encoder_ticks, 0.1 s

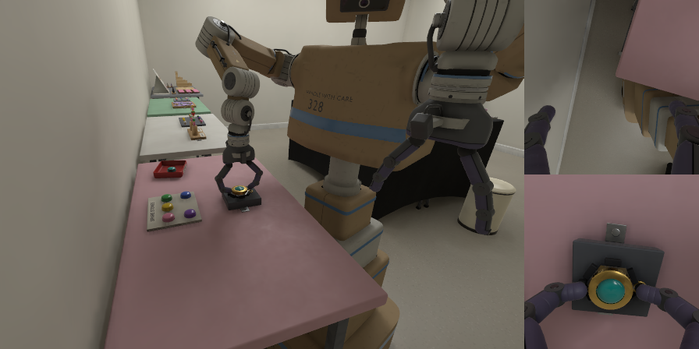R joints 113 6 -124 106 -54 12 22, 353 -116 33, 0 0 -100, -97 25 0, 50, tips 0 -34 131, 0 33 132. L joints 149 46 -133 118 -76 33 -118, 338 351 205, 0 0 -100, 0 -100 0, 126, tips 0 75 146, 0 -74 147. Torso joints 424. Base. Camera 740 463 397, -58 -71 -41, -78 63 1
3337,2113,641,3259,1428,2179,2303,50,0,-34,131,0,33,132,3745,2573,538,3388,1187,2423,700,126,0,75,146,0,-74,147,424,0,0,2048

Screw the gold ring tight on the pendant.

3365,2095,598,3265,1480,2190,2029,50,0,-34,131,0,33,132,3743,2574,538,3389,1189,2420,701,126,0,75,146,0,-74,147,426,0,0,2048
